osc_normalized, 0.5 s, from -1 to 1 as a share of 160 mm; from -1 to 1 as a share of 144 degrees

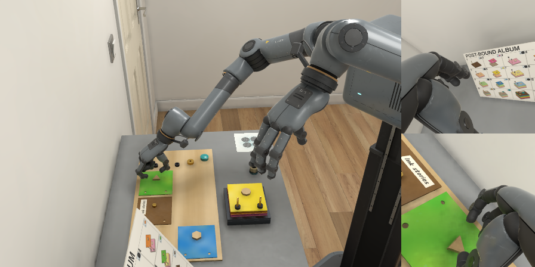R 555 -546 881, 0 2 -100, 95 -30 0, 27, tips 17 17 108, 27 76 109, 6 43 75, -13 40 67. L 604 59 1367, 0 0 -100, -100 0 0, 96, tips 17 13 122, 29 -106 123, 6 -107 125, -18 -107 121. Base. Camera 1103 476 1858, -49 -66 -58, -79 61 -3

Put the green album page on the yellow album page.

[0.004, 0.002, -0.070, 0.000, 0.000, -0.002, 0.58, 0.000, 0.032, -0.003, 0.002, -0.027, 0.001, 0.000, 0.000, 0.000, 0.000, 0.000, 0.000, 0.000, 0.000, 0.000, 0.000, 0.000, 0.000, -1.00, 0.000, 0.000, 0.000, 0.000, 0.000, 0.000, 0.000, 0.000, 0.000, 0.000, 0.000, 0.000, 0.000, 0.000, 0.000]
